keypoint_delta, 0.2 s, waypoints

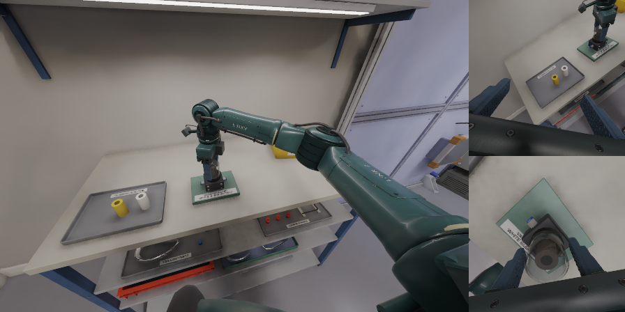R -79 361 428, 0 100 0, 20 0 98, 66. L -386 133 114, 8 59 80, 82 42 -39, 110. Camera 452, 0 58 82, 100 0 0

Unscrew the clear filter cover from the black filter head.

R500502500500500500500499500 L500500500
